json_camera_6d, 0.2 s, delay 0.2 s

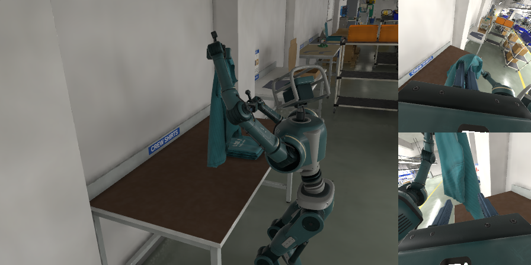R 244 -125 1993, -56 33 -76, -83 -18 53, 60. L 112 -376 1675, 19 -7 98, 98 3 -19, 4. Base. Camera 1829, -5 -93 -37
{"right": {"position": [0.244, -0.125, 1.993], "rotation": [-0.045, -0.926, -0.375, -0.828, -0.175, 0.533], "gripper": 0.060}, "left": {"position": [0.112, -0.376, 1.675], "rotation": [0.014, -0.997, -0.071, 0.981, 0.027, -0.192], "gripper": 0.004}, "base": [0.000, 0.000, 0.000]}

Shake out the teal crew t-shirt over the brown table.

{"right": {"position": [0.244, -0.125, 1.993], "rotation": [-0.045, -0.926, -0.375, -0.828, -0.175, 0.533], "gripper": 0.060}, "left": {"position": [0.112, -0.376, 1.675], "rotation": [0.014, -0.997, -0.073, 0.981, 0.028, -0.192], "gripper": 0.000}, "base": [0.000, 0.000, 0.000]}
